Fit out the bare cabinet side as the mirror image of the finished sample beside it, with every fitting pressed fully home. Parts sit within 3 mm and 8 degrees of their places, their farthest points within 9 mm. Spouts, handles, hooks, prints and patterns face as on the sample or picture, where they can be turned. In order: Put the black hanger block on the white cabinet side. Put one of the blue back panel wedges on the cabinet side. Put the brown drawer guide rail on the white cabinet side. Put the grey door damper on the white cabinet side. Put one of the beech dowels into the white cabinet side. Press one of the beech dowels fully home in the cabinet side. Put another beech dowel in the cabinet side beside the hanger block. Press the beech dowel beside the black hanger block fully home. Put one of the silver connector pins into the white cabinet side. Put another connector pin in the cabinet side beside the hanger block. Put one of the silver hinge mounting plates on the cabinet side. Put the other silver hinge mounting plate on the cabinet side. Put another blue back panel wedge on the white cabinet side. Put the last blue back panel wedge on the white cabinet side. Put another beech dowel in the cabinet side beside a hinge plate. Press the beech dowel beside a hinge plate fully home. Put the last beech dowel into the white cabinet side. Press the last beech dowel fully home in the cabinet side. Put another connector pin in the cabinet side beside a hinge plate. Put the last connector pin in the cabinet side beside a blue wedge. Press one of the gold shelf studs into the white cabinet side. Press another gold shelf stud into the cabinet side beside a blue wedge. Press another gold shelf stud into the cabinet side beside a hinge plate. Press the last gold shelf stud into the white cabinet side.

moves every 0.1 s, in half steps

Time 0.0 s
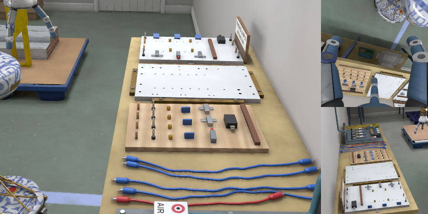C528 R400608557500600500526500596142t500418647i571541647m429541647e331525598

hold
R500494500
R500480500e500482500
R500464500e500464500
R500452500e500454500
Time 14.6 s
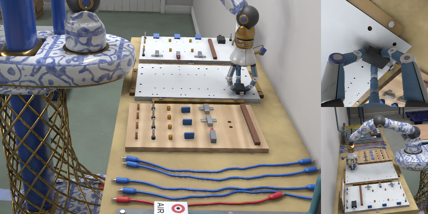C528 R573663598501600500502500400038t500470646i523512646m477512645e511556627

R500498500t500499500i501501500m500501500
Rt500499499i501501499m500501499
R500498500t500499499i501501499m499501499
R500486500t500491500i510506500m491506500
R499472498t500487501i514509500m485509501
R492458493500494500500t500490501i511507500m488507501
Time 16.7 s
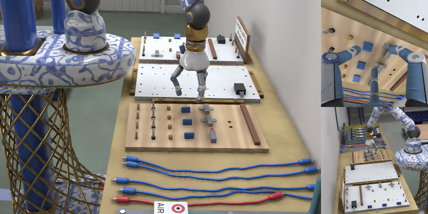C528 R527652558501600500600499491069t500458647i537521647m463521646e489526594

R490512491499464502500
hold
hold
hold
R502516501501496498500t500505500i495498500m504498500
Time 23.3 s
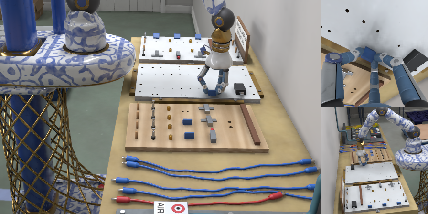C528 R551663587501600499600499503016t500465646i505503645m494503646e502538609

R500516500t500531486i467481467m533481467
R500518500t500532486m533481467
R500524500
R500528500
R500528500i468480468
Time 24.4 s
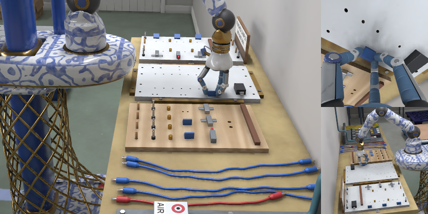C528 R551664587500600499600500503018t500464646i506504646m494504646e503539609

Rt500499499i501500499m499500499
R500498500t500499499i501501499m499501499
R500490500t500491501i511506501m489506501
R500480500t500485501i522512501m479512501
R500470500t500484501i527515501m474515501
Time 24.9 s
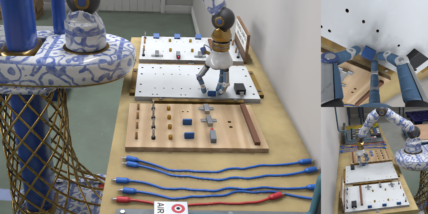C528 R551662588501600499600499503039t500455646i515510646m484509646e502538609

R500466500t500491501i521511501
R500476500t500498500
Rt500503500m495503500
Rt500504500
Rt500505500
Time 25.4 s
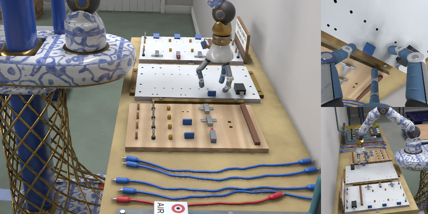C528 R551657588501600500600499503073t500448647i536521647m464521646e499535610

R498500499t500505500
R501494498t500505500i496498500m504497500
R504482493t500508500
R510474482t500512500i496498500
R519472466t500512500i496497500m504498500
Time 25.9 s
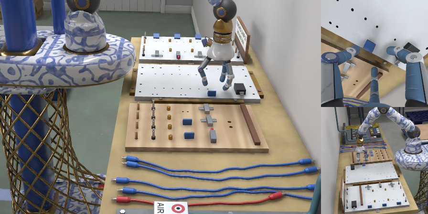C528 R552654586501600499600499503061t500459647i533519647m467519647e499534609

R531476447t500502499i495497499m505497499
R540486431t500508498i485491496m515491496
R545494420t500502500i498499500m502499500
R550498413500502500500t500511498i491495497m508495497
R550500413t500499501i506504502m494504502
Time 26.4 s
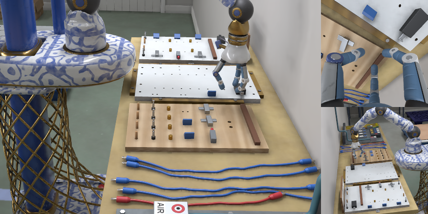C528 R562651568500600500600500502041t500469646i524514645m476513645e504541599

R548502416
R541502427
R536502438
R527506454501502498500
R518516468
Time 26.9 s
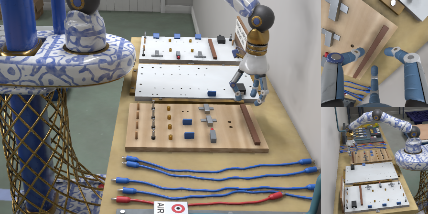C528 R572651550500600500600500501050t500467646i529517647m471517647e509553588

R509516484
R502508492
hold
hold
R499500502
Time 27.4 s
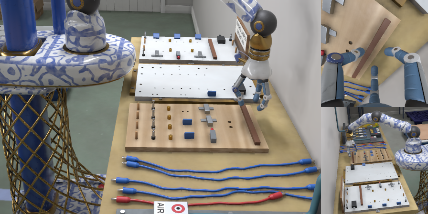C528 R573654548500600500600500501050t500467646i529517647m471517647e510556586

R499508502t500505500i496497500m504498500
R501524502
R501538502499500502500t500505500i496497500m504497500
R499544502t500505500i495498500m504497500e513528504
R499540502t500505500i495498500m504497500
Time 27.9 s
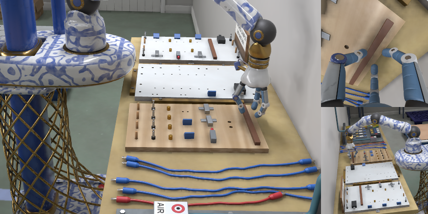C528 R573662548499600500600501501037t500474646i523513647m476513647e512560586

R500532500t500505500i495498500m504498500
R500520500t500505500i496497500m504498500
Rt500499500i496497500m504498500
R500502500t500499500i496497500m504498500
Ri495497500m504498500
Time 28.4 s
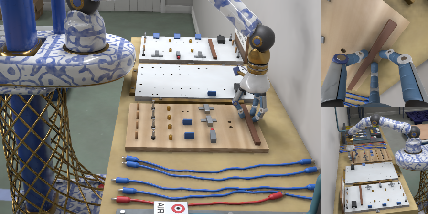C528 R573665548499600500600501501027t500475647i517510647m482510647e513563586

Ri495497500m504498500
R500500500i495497500m504497500
Ri495497500m504497500
Ri495497500m505497500
Ri495497500m505498500
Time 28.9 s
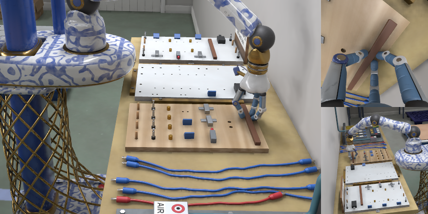C528 R573665548500600500600500501019t500475647i511506647m487507647e513563586

Ri495497500m505498500
Ri499499500m505497500
Ri500500499m505497500
Ri500500499m505497500
Rt500506498i492495496m506496496
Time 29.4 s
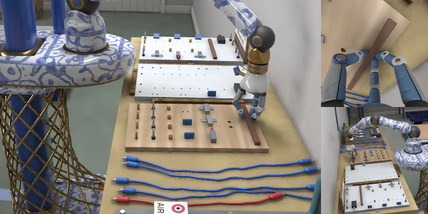C528 R573665548500600500600500501013t500475647i509505647m494504648e513563586

Rt500515494i481489488m516490488
Rt500523489i473484479m524485478
Rt500524488i473484478m526485477
R500492500i473484477
R500482500i473485478
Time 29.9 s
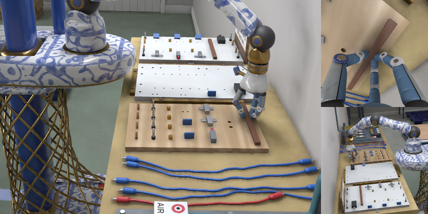C528 R573664548500600500600500501007t500477646i505503645m495503646e513563586

R499464504
R499448510
R496442534
R491446564
R489462593
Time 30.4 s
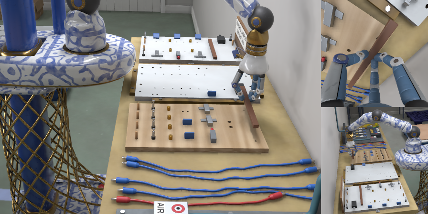C528 R572653555500600500600500501007t500477646i505503645m495503646e510553591

R486480607
R487492611
R485498612
R485500612
R485500612e485480569
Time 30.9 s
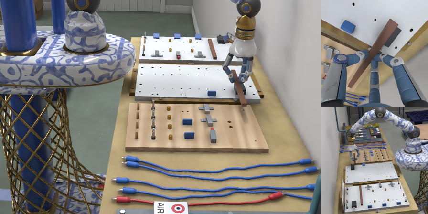C528 R569651587500600500600500501007t500477646i505503645m495503646e505542608

R485498612499502502500e485484569
R487498613
R485500612
R485500612
R486500609
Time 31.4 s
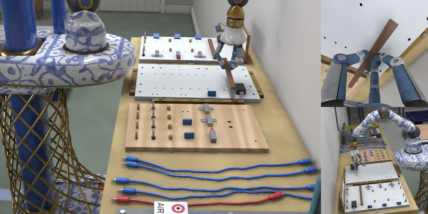C528 R565650616500600499600500500007t500477646i505503645m495503646e501539624

R486504602
R488514586
R491526564
R495530538
R497530518
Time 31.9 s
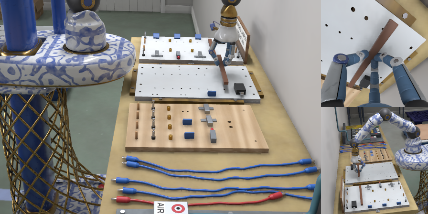C528 R562656634499600499600501500007t500477646i505503645m495503646e500541634

R499520504
R500510500
hold
hold
hold
R499508498494500500500
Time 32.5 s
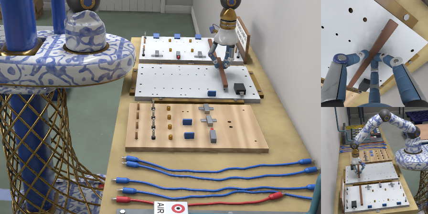C528 R562658634499600500600501500007t500477646i505503645m495503646e501543634

R499516498489500503500
R499518502
R502514501
R501512498
R500512500
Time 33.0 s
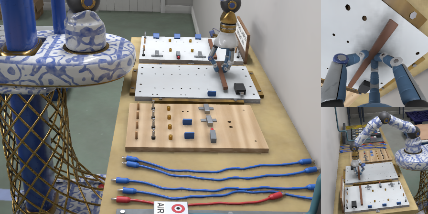C528 R562662633498600495600502500007t500477646i505503645m495503646e502546637

hold
hold
hold
R498504499t500518492i479488484m520488484
R498506499t500506498i492496496m507496496
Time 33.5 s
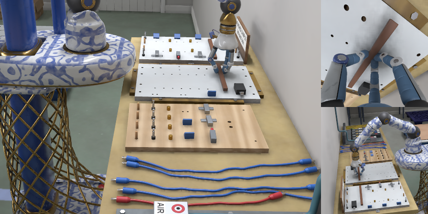C528 R562664634498600495600502500007t500477646i505503645m495503646e502547637

R501504498t500499500i501500500m499500500
Rt500499500i501500500m499500500
Rt500499499i501500499m499500499
Rt500499499i501501499m498501499
R498492499t500495500i506503500m494503500
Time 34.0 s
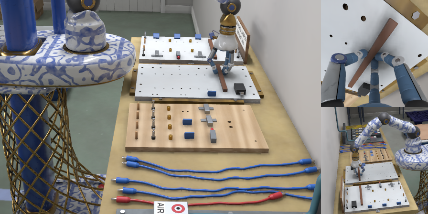C528 R562664633498600495600502500014t500474646i508505646m492505646e503547637

R498484499t500488500i516509500m484509500
R494476492505500497500t500487501i519511501m481510501
R487476481509500497500t500493500
R472482456509500497500t500499500
R461494442t500503500m497502500e487468469
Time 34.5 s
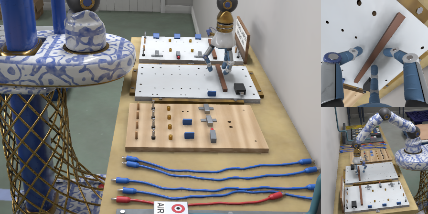C528 R558659627501600500600499500050t500462646i527516647m473515647e500541632

R472506456t500504500
R488512484t500505500
R499516498
R502518501
R502522501
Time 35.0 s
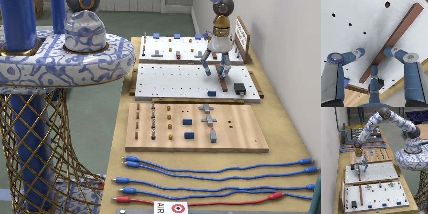C528 R556662624501600500600499500047t500468646i528515646m473515646e500540630

R502530501m499501501
R500530500m499502502
Ri500503502m499504503
hold
Ri499504503m499506504
R498524499i500505503m498506504
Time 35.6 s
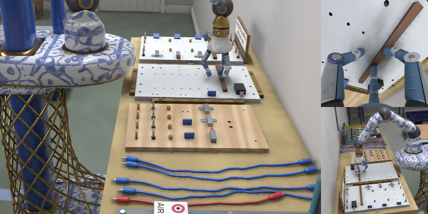C528 R556662624503600500600497500046t500468646i528514645m473513644e500540630

R498512499i500505504m498507504
R498496499i500506504
R500482500m497507503
R503470497m497505502
R498454485i500499499m500499499
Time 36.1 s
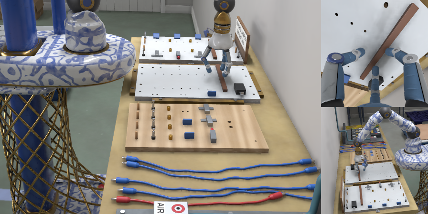C528 R556658623501600500600499500052t500468646i528520649m470520648e499538629

R495448467i500497498m501497498
R491460434m501496498
R489480407
R487494392
R486498387
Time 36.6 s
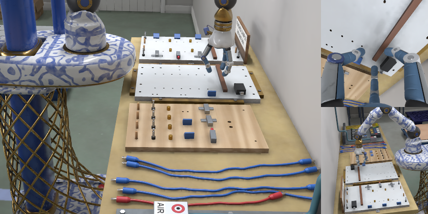C528 R553651602500600500600500500049t500468646i528517647m472516646e496532619

R484498387
R484500387
R486500389
R486500387
R486500387e506510447
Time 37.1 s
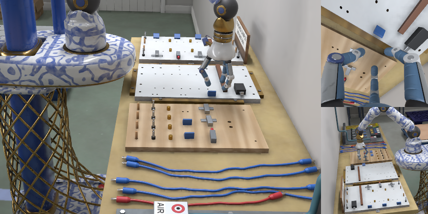C528 R549650573500600500600500500049t500468646i528517647m472516646e497532603

R486500387e506514447
R486500389e505516443
R484498387e502518440
R484500387e502522440
R486500387e502526438
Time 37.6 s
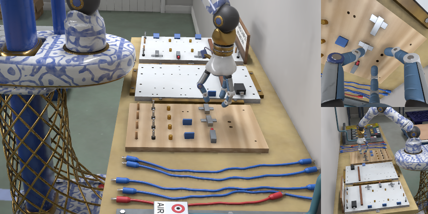C528 R546650546500600500600500500049t500468646i528517647m472516646e498537588

R488500390e500526439
R488500396e499528441
R487502410e499528449
R489504426e498528458
R493512448499498498500e499524468
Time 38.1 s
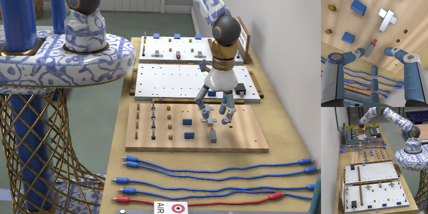C528 R542651519500600500600500500049t500468646i528517647m472516646e498545573

R497518468
R498514485
R499504496
hold
hold
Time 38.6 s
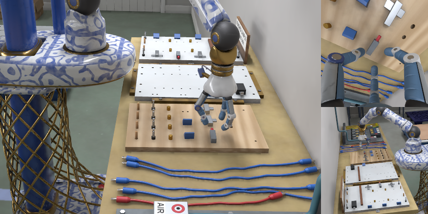C528 R542653516501600500600499501049t500468646i528517647m472516646e498547570

R502514501499504502500t500503500i497498500m502499500
R504530501499506502500t500505500i495497500m504498500
R504542501
R502542501500504500500t500505500i495497500m504498500
R500534500t500505500i495497500m504498500
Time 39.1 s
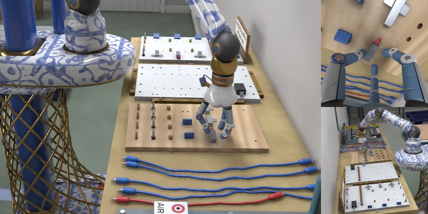C528 R543662517499600500600500497037t500474646i523513647m476514646e501552569

R501524502t500505500i495497500m504498500
R502512501t500505500i495497500m504498500
Rt500499500i495497500m504498500
Rt500499500i495497500m504498500
Ri495497499m504498500
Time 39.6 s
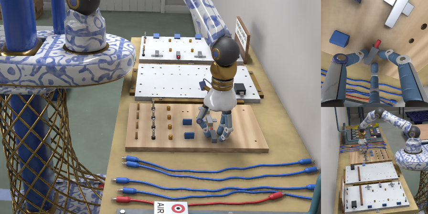C528 R543664517500600500600500497027t500475647i516509647m482511646e501554568

Ri495497500m504498500
Ri495497500m504497500
Ri496497500m504497500
Ri495497500m504497500
Ri495497500m504498500
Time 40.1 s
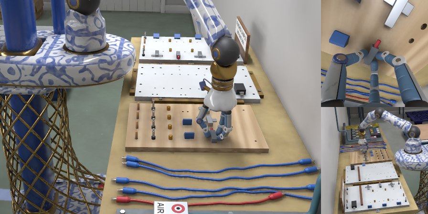C528 R543664517500600500600500497017t500475647i509505647m487507647e501554568

Ri495497500m504498500
Ri495497499m504498500
Ri499499499m504497500
Rm505497500
Rm505497500
